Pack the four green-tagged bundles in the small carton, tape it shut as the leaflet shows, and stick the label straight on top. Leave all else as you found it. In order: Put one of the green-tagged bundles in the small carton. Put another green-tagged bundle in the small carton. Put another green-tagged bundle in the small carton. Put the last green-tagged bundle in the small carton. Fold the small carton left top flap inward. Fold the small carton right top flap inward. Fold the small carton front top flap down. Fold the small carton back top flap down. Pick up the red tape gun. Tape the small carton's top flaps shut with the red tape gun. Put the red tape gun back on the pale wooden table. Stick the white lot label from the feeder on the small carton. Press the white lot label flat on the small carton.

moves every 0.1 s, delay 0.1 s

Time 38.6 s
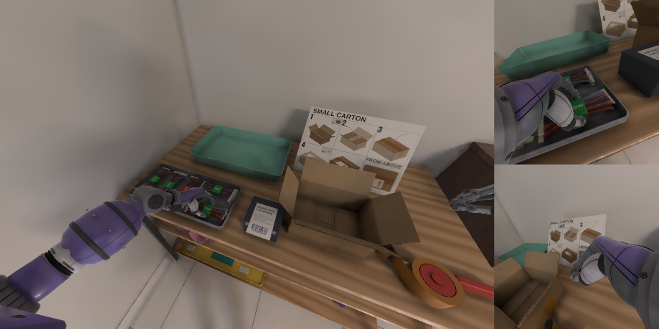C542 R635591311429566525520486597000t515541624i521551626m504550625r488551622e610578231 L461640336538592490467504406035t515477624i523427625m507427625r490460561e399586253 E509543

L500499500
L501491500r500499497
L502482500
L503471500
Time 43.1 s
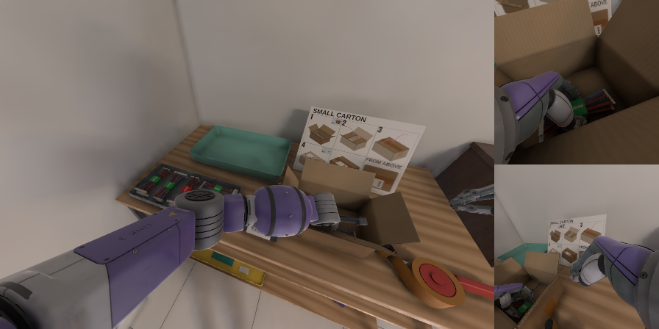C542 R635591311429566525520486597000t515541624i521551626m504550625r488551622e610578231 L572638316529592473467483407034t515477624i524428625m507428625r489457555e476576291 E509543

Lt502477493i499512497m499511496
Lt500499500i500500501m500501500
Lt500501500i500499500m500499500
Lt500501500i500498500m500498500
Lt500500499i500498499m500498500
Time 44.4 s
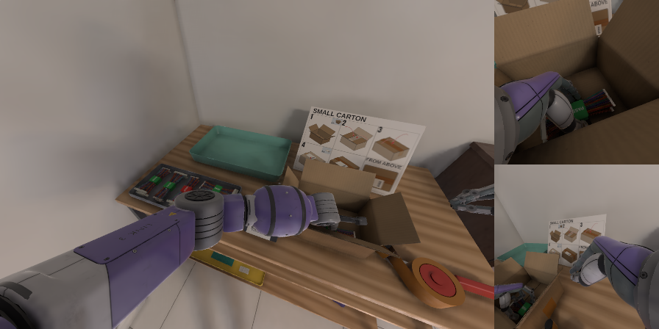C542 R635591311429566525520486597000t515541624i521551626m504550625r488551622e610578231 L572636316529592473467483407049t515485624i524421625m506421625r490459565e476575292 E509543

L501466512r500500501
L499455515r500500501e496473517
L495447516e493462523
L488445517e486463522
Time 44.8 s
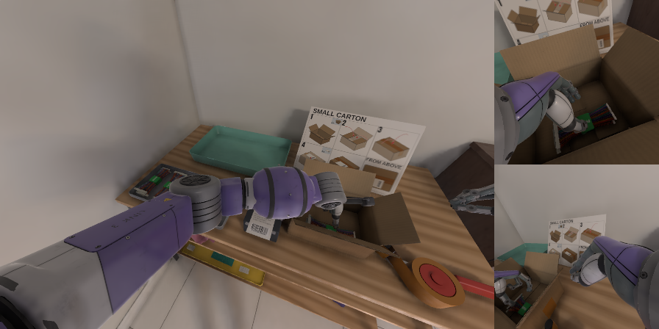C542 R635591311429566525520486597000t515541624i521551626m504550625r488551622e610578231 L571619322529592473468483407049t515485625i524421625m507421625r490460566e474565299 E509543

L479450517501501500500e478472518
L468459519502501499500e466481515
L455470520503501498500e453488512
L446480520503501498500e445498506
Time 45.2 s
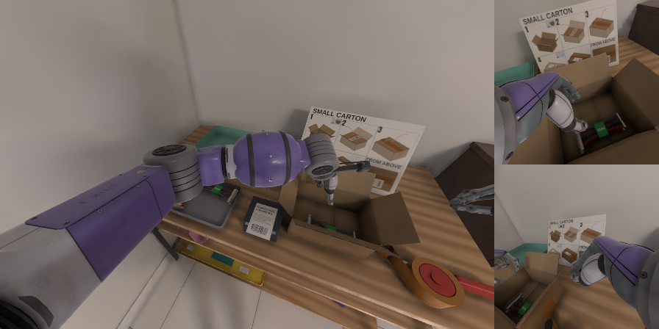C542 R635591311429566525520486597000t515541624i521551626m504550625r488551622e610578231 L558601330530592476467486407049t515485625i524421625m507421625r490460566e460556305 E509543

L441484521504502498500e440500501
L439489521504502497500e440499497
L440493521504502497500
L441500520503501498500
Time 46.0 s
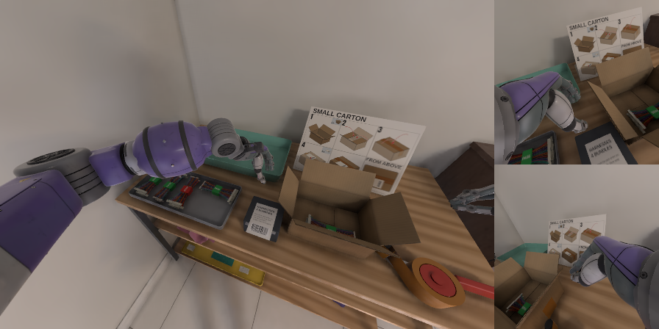C542 R635591311429566525520486597000t515541624i521551626m504550625r488551622e610578231 L509600346535592484463498407049t515485625i524421625m507421625r490460566e415555296 E509543

L439519520503501499500
L440518520503501499500
L440518519502500498500
L441520519502500498500
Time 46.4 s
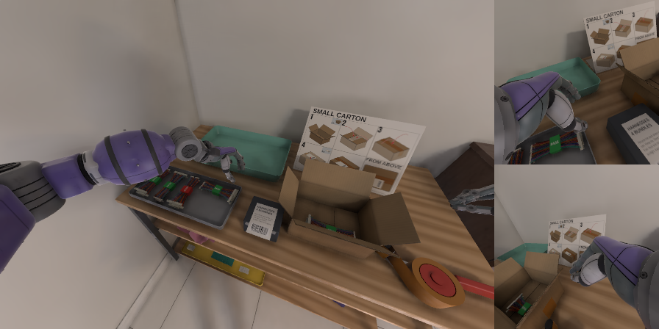C542 R635591311429566525520486597000t515541624i521551626m504550625r488551622e610578231 L483608354537592487462503408049t515485625i524421625m507421625r490460566e402556286 E509543

L445520518503501499500
L454525516e492504491
L467532513e500509496
L481534508501500500500e506514499
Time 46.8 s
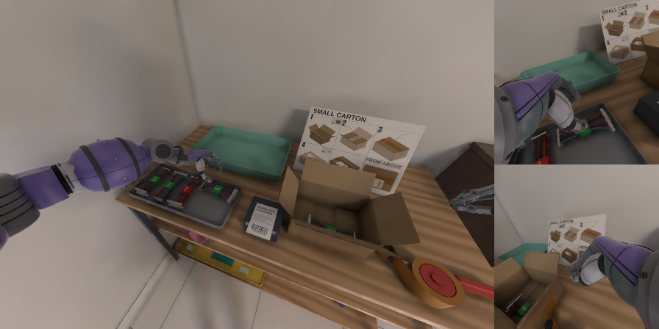C542 R635591311429566525520486597000t515541624i521551626m504550625r488551622e610578231 L464619360538592489461505408049t515485625i524421625m507421625r490460566e399558282 E509543

L491526505
L496518502
hold
L500502500500500500500
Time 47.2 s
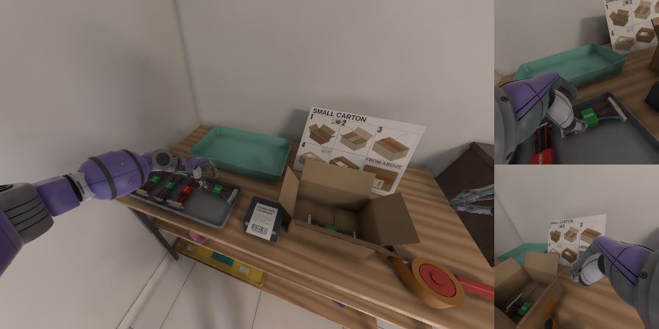C542 R635591311429566525520486597000t515541624i521551626m504550625r488551622e610578231 L461627362538592490461506408049t515485625i524421625m507421625r490460566e401562282 E509543

Rt500502499
hold
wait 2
L504508500
Rt501503499 L507517499500499500500
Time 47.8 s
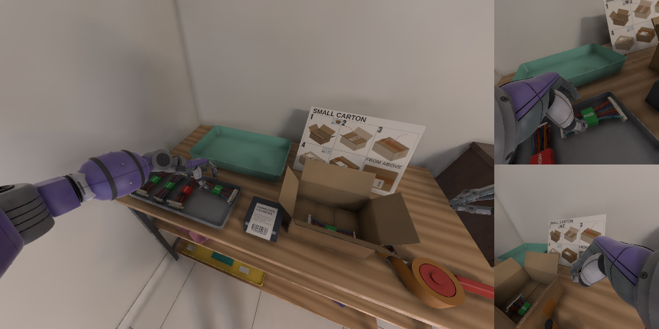C542 R635591311429566525520486597000t514541623i521551626m504550625r488551622e610578231 L461627362538592490461506408049t515485625i524421625m507421625r490460566e401563282 E509543

L510523498
L510524498500499500500
L509522497
L507517498
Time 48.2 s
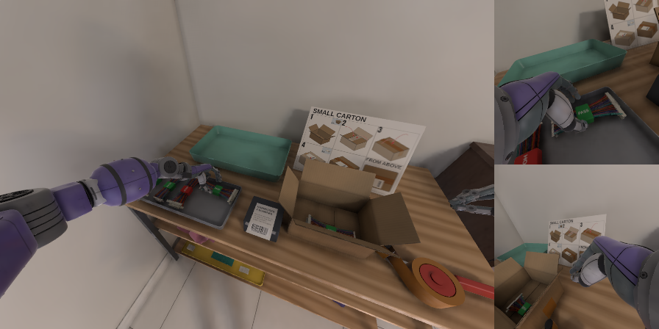C542 R635591311429566525520486597000t514541623i521551626m504550625r488551622e610578231 L465636361539592490462506408049t515485625i524421625m507421625r490460566e405568283 E509543

L504510499
hold
Lm499498501
Lm499497502
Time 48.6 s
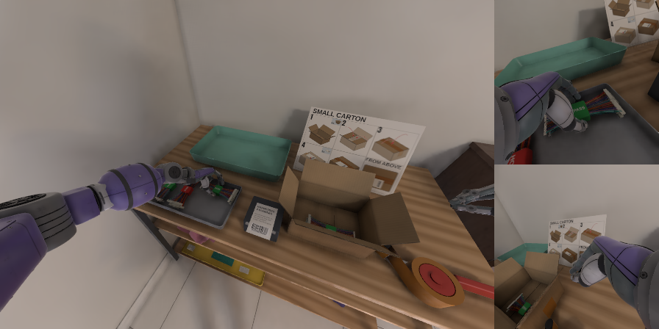C542 R635591312429566525520486597000t514541623i521551626m504550625r488551622e610578231 L467639362539592492463508408048t515485625i524421625m507424624r490460566e406569283 E509543

hold
L501505497501500500500
L500505496503500499500m499496501
Lm499496501
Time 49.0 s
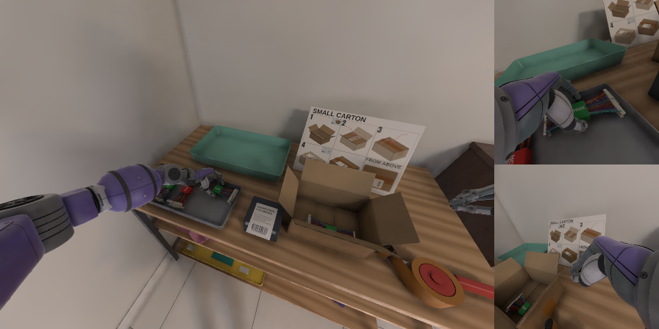C542 R635591311429566525520486597000t514541623i521551626m504550625r488551622e610578231 L467639361540592496463512408049t515485625i524421625m507422626r490460566e405569281 E509543

hold
L501503499499501500500
hold
hold
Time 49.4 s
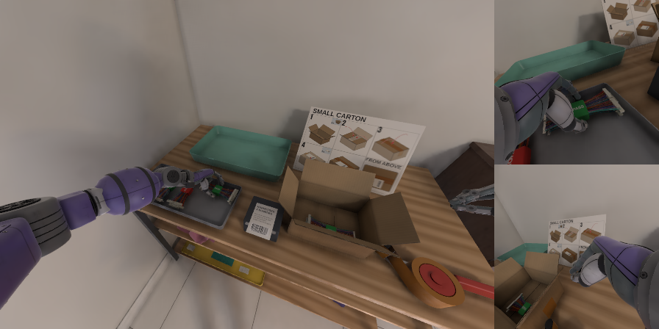C542 R635591312429566525520486597000t514541623i521551626m504550625r488551622e610578231 L467639361540591496463513408049t515485625i524421625m506421626r490460566e405570281 E509543

Lt500497500i500503500m500502500
Lt500491500i500508500m500509500
Lt500487500i500512500m500512500
Lt500489500i500511500m500512500
Lt501489498i499505499m500503498r500500499
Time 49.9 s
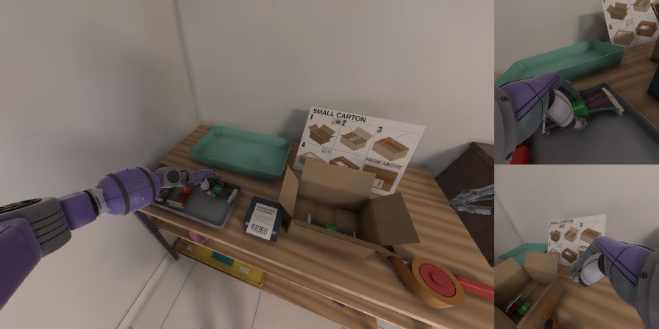C542 R635591311429566525520486597000t514541623i521551626m504550625r488551622e610578231 L467639361540591496463512408037t515480625i524427626m506428626r490460566e405570281 E509543

Lt503472491i498512496m500509495r500500497
Lt505457481i497519493m499517491
Rt501503500i500497499 Lt505458481i497522493m499519492r500500497
Lt505457481i497526492m499522491r500500497
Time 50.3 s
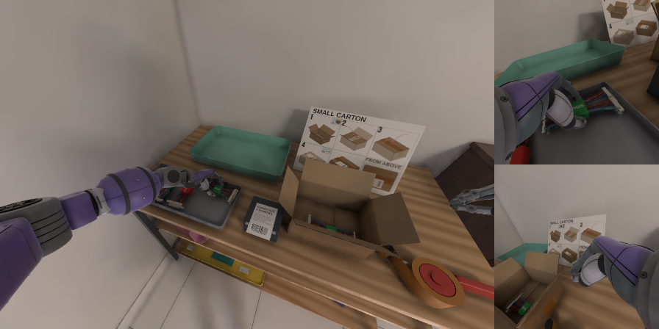C542 R635591311429566525520486597000t514541623i521551626m504550625r488551622e610578231 L467640360540592495462512408035t515477624i524427625m506427625r490460563e405570281 E509543

hold
Lr500500497
Lr500499497
hold
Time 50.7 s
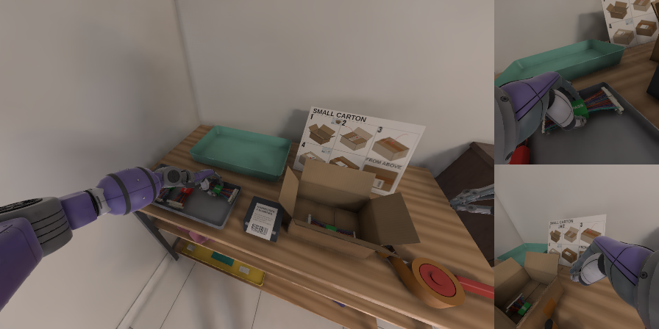C542 R635591311429566525520486597000t515541624i521551626m504550625r488551622e610578231 L467640360540591495462512408035t515477624i523427625m506428625r490459559e405570281 E509543

L500499500t504457481r500499497
L500493500499500501500
L501483501498500501500e494486505
L504471501497500501500m499522492r500499499e492479506
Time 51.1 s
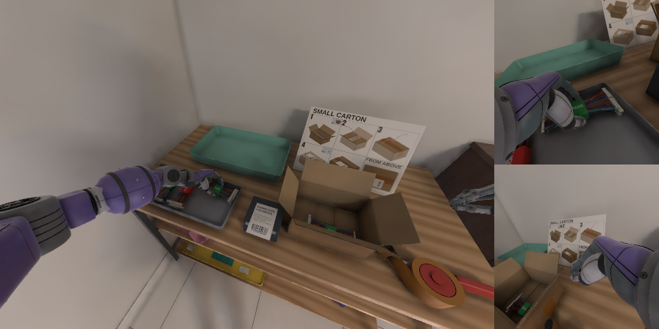C542 R635591311429566525520486597000t515541624i521551626m504550625r488551622e610578231 L467636360539592494462510408035t514477624i523428625m506428625r490458556e404567282 E509543

L508464499497500501500
L520458495498500501500
L531459490498499501500
L541458486
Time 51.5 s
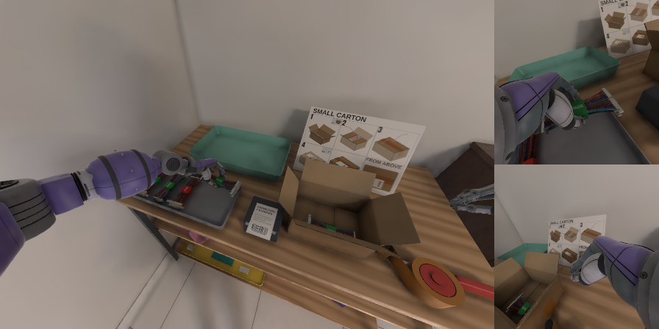C542 R635591311429566525520486597000t515541624i521551626m504550625r488551622e610578231 L474621358538592491463506408035t514477624i523428625m506428625r490457556e402559284 E509543

L544459485
L545459485500499500500
L546459484
L547460484e519491518
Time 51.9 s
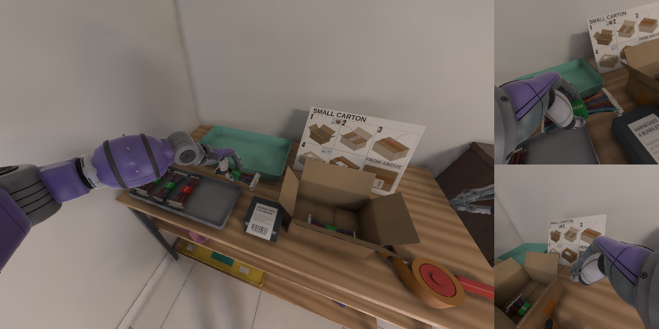C542 R635591311429566525520486597000t515541624i521551626m504550625r488551622e610578231 L493603352537592492464506407035t514477624i523428625m506428625r490457556e405556289 E509543

L547465485500500501500
L551474485500500501500
L554483485
L558493485499499500500e545504520
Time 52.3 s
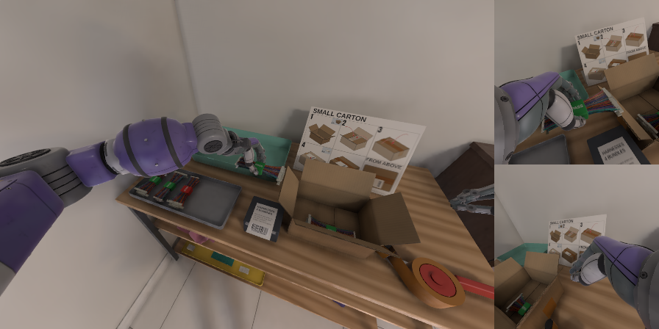C542 R635591311429566525520486597000t515541624i521551626m504550625r488551622e610578231 L514592346537593492464506407035t514477624i523428625m506428625r490457556e418554297 E509543

L559499487e550504518
L562502486500499501500e555505515
L560502486e555505511
L559503486e556504507
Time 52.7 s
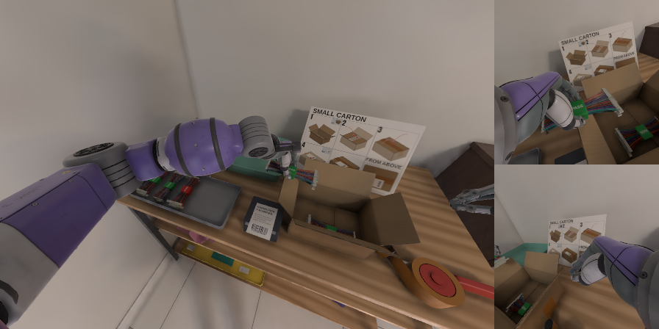C542 R635591311429566525520486597000t515541624i521551626m504550625r488551622e610578231 L539592341536593492465505406035t514477624i523428625m506428625r490457556e440556304 E509543

L558506485501499500500e556504502
L554511485e552506497
Ri500498499 L547518486e546509493
L541526487500500500500e540513490
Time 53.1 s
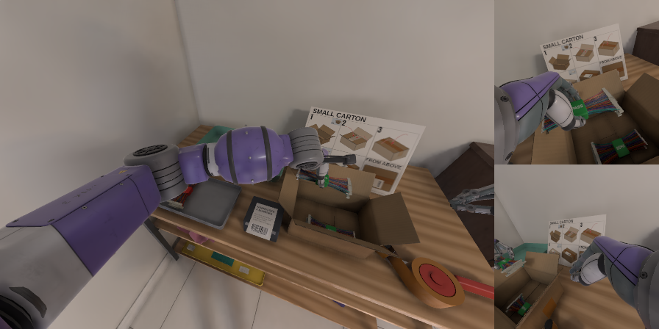C542 R635592312429566525520486597000t515541624i522551626m504550625r488551622e610578231 L562597335535593492466505406035t514477624i523428625m506428625r490457556e461559304 E509543

L536529487e535512489
Rt500502499 L527525489e526506492
Ri499497499 L518517493e517498496
L508508498e508496499
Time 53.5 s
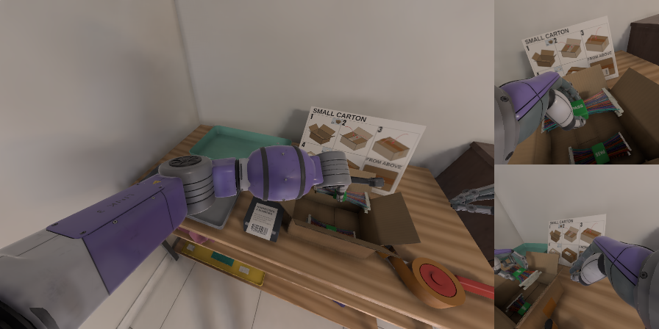C542 R635591311429566525520486597000t515542624i522551626m504550625r488551622e610578231 L574606331535593492466505406035t514477624i523428625m506428625r490457556e473561301 E509543

hold
hold
hold
L500506500
Rt501503499i500497499 L500515499
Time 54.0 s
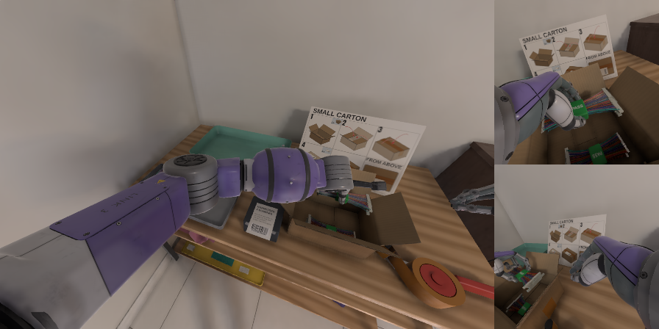C542 R635591311429566525520486597000t514541624i521551626m504550625r488551622e610578231 L575607331535593493466505406035t514477624i523428625m506428625r490457556e474561300 E509543

L501528499
L502538500
L503543499e509518488
L502545499e510517487
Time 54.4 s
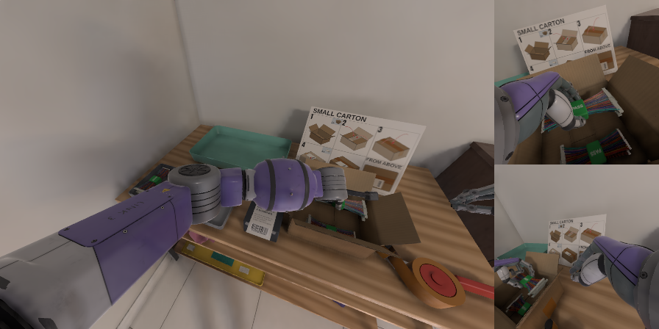C542 R635591311429566525520486597000t515542624i522551626m504550625r488551622e610578231 L576620330535593492466505406035t514477624i523428625m506428625r490457556e477568296 E509543

L502538500
L500531500
L500522499
L500516500
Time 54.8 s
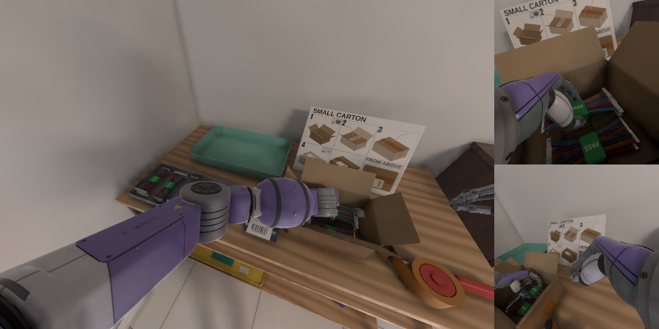C542 R635591311429566525520486597000t515542624i522551626m504550625r488551622e610578231 L576635330535593492466505406035t514477624i523428625m506428625r490457556e480573292 E509543

L500508500
hold
hold
hold
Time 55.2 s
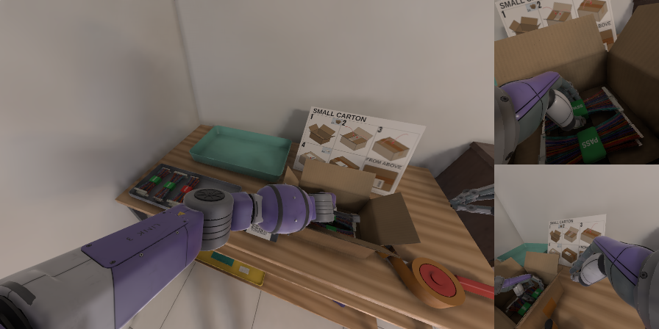C542 R635591311429566525520486597000t515542624i522551626m504550625r488551622e610578231 L576638330536593492466505406035t514477624i523428625m506428625r490457556e481574291 E509543

Lt503476493i499513497m500511496
Lt501500500i500501500m500501500
Lt500501500i500499500m500499500
Lt500501500i500498500m500498500
Lt500500499i500498500m500498500
Lt500501500i500497500m500497500
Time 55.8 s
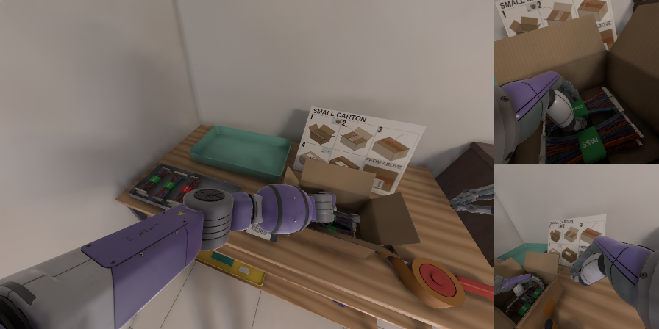C542 R635591311429566525520486597000t515542624i522551626m504550625r488551622e610578231 L576638330535593492466505406040t514481625i523426625m506426625r490457556e481574291 E509543

Lt500508499i500493500m500493500r500501504
Lt501506500i500494500m500495500r500501505
Lt501503500i500498500m500498500r500501506
Li500502500m500501500r500501505
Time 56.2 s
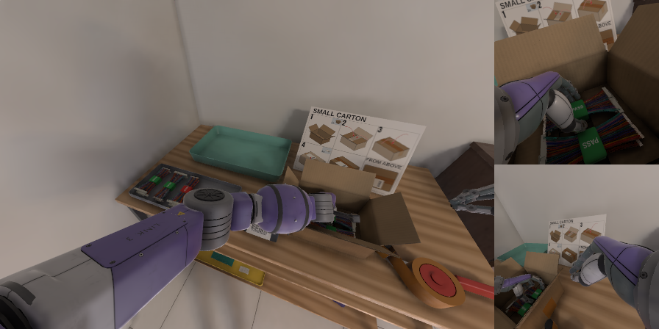C542 R635591311429566525520486597000t515542624i522551626m504550625r488551622e610578231 L576638330535593492466505406051t514486624i523420625m506420626r490458560e481574291 E509543

L500496499t500499500r500501505
L499488498t500499500
L497475496
L494463494e484485516
